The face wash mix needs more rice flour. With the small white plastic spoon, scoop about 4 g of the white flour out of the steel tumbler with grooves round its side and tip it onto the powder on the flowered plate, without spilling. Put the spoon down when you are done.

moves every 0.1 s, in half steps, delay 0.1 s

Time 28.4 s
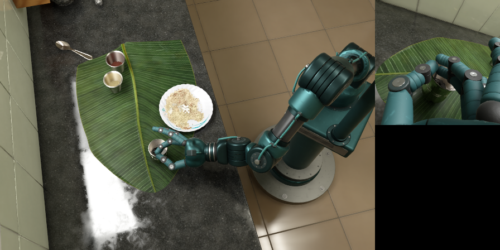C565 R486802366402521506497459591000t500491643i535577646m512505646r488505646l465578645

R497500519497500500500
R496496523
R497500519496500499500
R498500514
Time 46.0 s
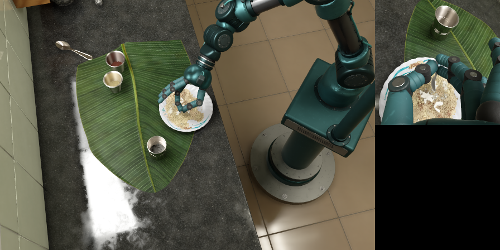C565 R504797405457560433410469531000t500491643i535577646m512505646r488505646l465578645

hold
hold
R499490504494500498500
R499480507490498500500
R512476502500492510500
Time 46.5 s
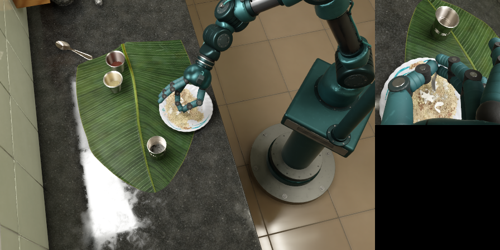C565 R504796405457559431410471531000t500491643i535577646m512505646r488505646l465578645

R528480492511486522500
R536484485515482528500
R534492487517482530500
R536496488517482530500
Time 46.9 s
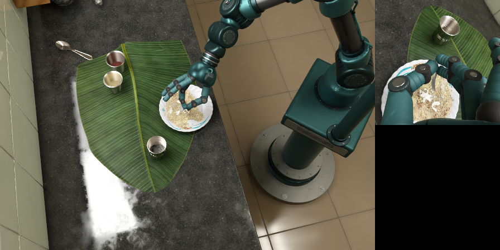C565 R508792404456556430412458522000t500491643i535577646m512505646r488505646l465578645

R536500488517482530500
R533504491517482530500
R533508491518482528500
R532514493518482528500
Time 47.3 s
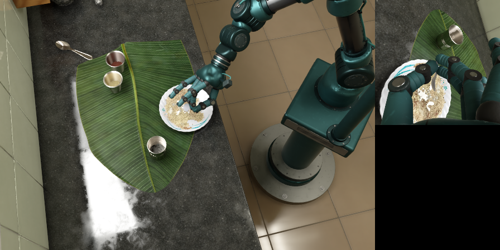C565 R515792402453554431422438505000t500491643i535577646m512505646r488505646l465578645

R531518494519482531500
R529520496517482530500
R531524497517482530500
R527530499517482530500
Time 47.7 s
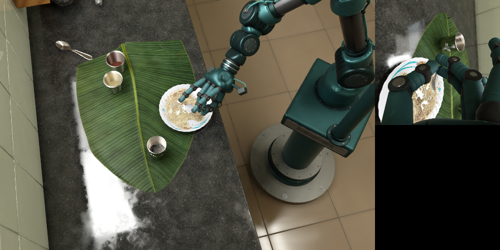C565 R522795401450552431437423487000t500491643i535577646m512505646r488505646l465578645

R526534500517482530500
R526540500518482528500
R524546502518482528500
R519550503514484524500
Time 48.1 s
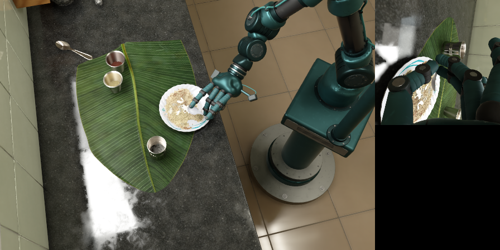C565 R527802401448550431457414470000t500491643i535577646m512505646r488505646l465578645

R513550503510488519500
R507544504507492511500
R504536501503496505500
R502528501502498504500
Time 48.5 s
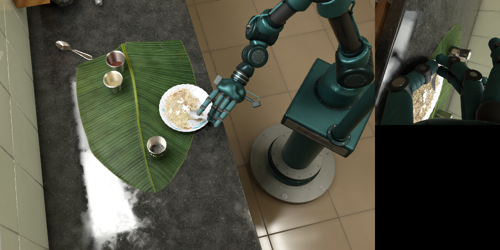C565 R530812402447548430473412460000t500491643i535577646m512505646r488505646l465578645

R501522498
hold
hold
hold
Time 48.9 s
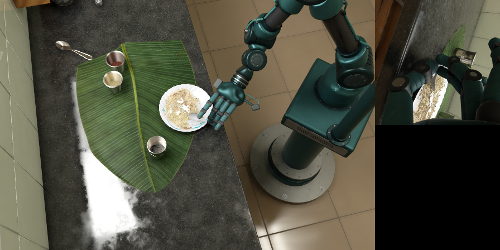C565 R530816401447547430475412460000t500491643i535577646m512505646r488505646l465578645

hold
hold
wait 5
Rt500516492m500483491r500485493
Rt500507497m500493497r500494497
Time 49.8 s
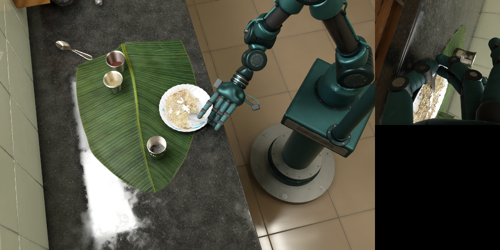C565 R530816401447548430475412460000t500491643i535577646m512505646r488505646l465578645

Rt500499500m500501500r500500499
Rr500501500
Rt500499500
Rm500500499r500500499
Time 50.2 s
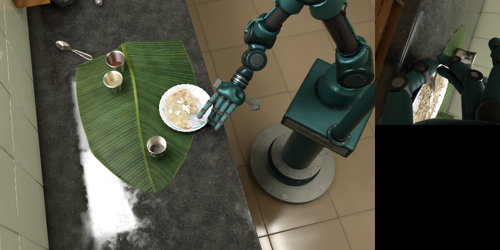C565 R530816401447548430475412460000t500490643i535577646m512507646r488507646l465578645

Rt500498500m500502500r500502500
Rt500493500i500506497m500507500r500507500l500506497
Rt500491500i500514492m500508500r500508500l500514493
Rt500494501i500517490l500514492
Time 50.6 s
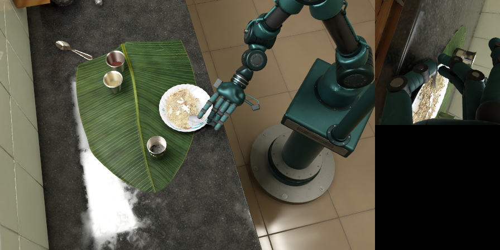C565 R530816401447548430475412460007t500487643i535580644m512511646r488511646l465581644

Rt500497501i500513491r500503501l500513491
R503500505i500511492m500501501l500510492
R508500512t500498501i500508494m500502501r500502501l500509493
R516500521l500506495
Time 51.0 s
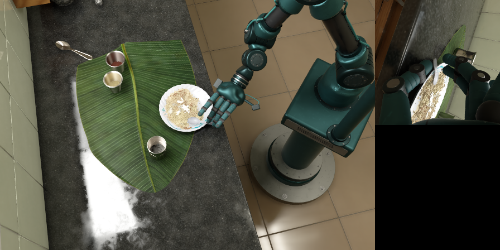C565 R531816402447548430475412459015t500482644i535596634m512516646r488516647l465596634

R521496528t500499500i500504497m500501500r500501500l500504497
R523484529508500496500t500496500m500503500r500503500
R522468526519500493500t500499500m500501500r500500499
R517446520527500489500t500496500m500503500r500503500
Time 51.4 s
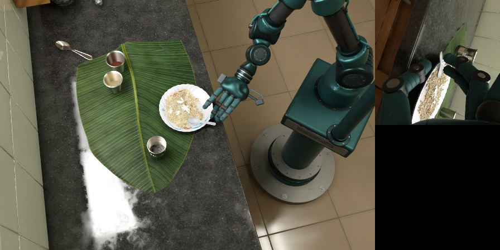C565 R534815407447549431474413458018t500481644i535603629m512517647r488517647l465603629

R511428515530500486500t500499500m500501500r500501500
R506410508530500486500t500496500m500504500r500504500
R500406503530502486500t500499500m500501500r500501500
R498420499525502489500t500496500m500503500r500504500
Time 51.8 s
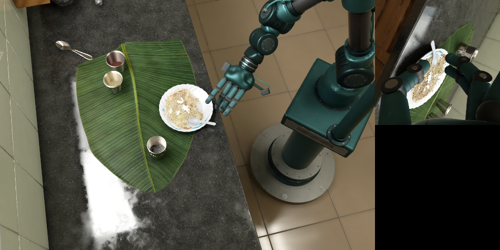C565 R537801410452566442468425442023t500478645i535603629m512520647r488519647l465603629

R498438499519500493500t500494500m500506500r500506500
R500464500
R500486500504500498500
hold
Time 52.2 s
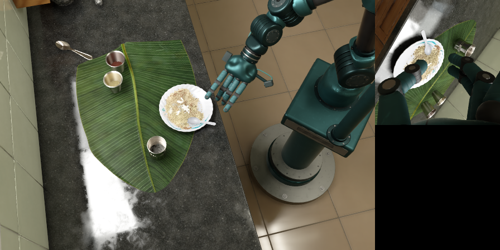C565 R537788411456576452463436432033t500474645i535603629m512525647r488525647l465603629

hold
hold
hold
hold
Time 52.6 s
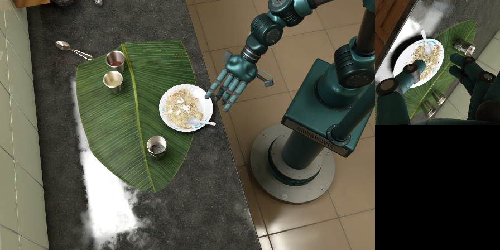C565 R537788411456576452463436432037t500472645i535603629m512527647r488526647l465603629

hold
hold
hold
hold
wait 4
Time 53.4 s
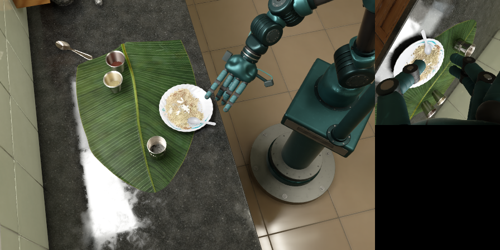C565 R537788411456576452463436432037t500472645i535603629m512527647r488526647l465603629

hold
hold
hold
hold
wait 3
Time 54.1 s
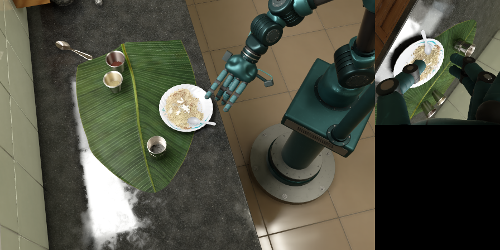C565 R537788411456576452463436432037t500472645i535603629m512527647r488526647l465603629

hold
hold
hold
hold
hold
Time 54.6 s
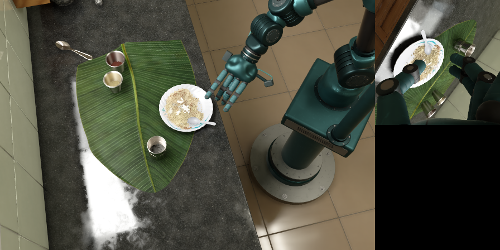C565 R537788411456576452463436432037t500472645i535603629m512527647r488526647l465603629

hold
hold
hold
hold
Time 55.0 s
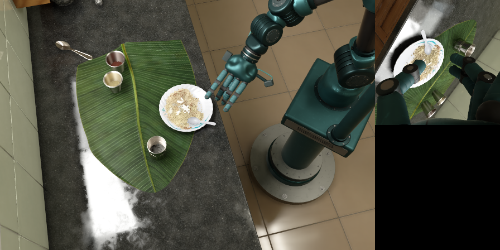C565 R537788411456576452463436432037t500472645i535603629m512527647r488526647l465603629

hold
hold
hold
hold
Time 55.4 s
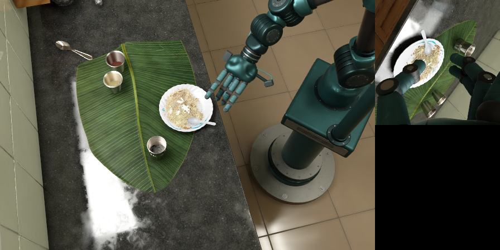C565 R537788411456576452463436432037t500472645i535603629m512527647r488526647l465603629

done
